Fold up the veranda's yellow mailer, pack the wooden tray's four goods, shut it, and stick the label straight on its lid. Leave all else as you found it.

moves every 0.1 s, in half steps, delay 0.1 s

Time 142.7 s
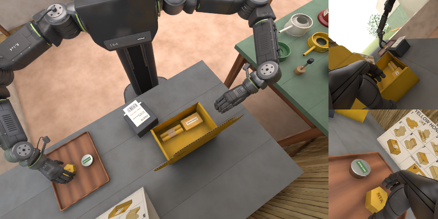C567 R381691261500600500576500435070t512498604i518581605m503581606r490581602l477582589e343615338 L553664323476597489587526542053t512493604i518428605m503428605r489428602l477426592e581615407

hold
Rt500504500i500498500m500498500r500498500l500498501
Rt500509500i500492500m500492500r500492500l500493503
Rt500513500i500488500m500488500r500489500l500489502
Rt500513500i500489500m500488500r500489500l500488501
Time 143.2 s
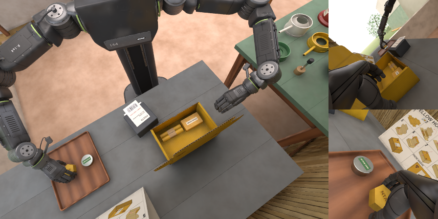C567 R380693262500600500576500435059t512504604i518575605m503576606r490576602l477577591e343616338 L553664323476597489587526542053t512493604i518428605m503428605r489428602l477426592e581615407

Rt500501500i500497500m500496500r500494500l500495500
Rt500506500i500498500r500495500l500497500
Rt501513499i500495500m500498499
Rt501520497i499492499m500496499
R500494500t501517497i499491499m500495499
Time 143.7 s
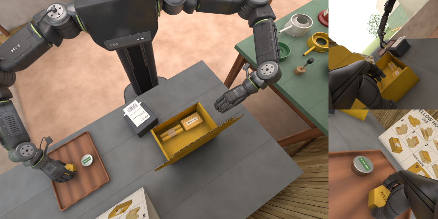C567 R380693262500600500576500435046t513512605i518570606m503570605r490566602l477567592e343616338 L553664323476597489587526542053t512493604i518428605m503428605r489428602l477426592e581615407

R500462500t501517497i499488499m500492499r500497500l500498500
R500430502
R498436502
R500462504500498500500
R500488502
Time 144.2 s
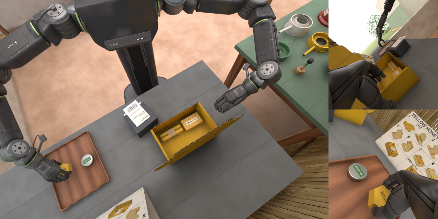C567 R380684262500600500576500435044t513512604i517569606m503569606r489564603l477565592e341612340 L553664323476597489587526542053t512493604i518428605m503428605r489428602l477426592e581615407

hold
hold
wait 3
R502500502t500518497i500489499
hold
hold
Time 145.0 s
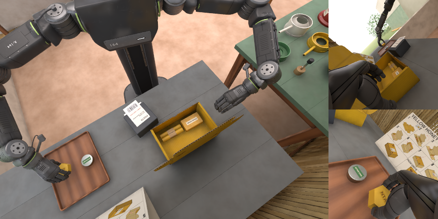C567 R381683261500600500577500436044t513512604i517569606m503569606r489564603l477565592e341612340 L553664323476597489587526542053t512493604i518428605m503428605r489428602l477426592e581615407

hold
R550474509500484500500e506486492
R600450516500468500500e516478478
R642442523500458500500e531478461
R657452527500454500500e541482453
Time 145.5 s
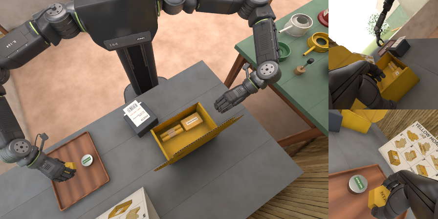C567 R391678263500600500583500445044t512512604i518569606m503569606r489564603l477565592e342610338 L553664323476597489587526542053t512493604i518428605m503428605r489428602l477426592e581615407

R663466528500454500500e553486445
R663472528500454500500e567488435
R665474528500454498500e577492434
R665476528500456498500e589492434
R665474528500456498500
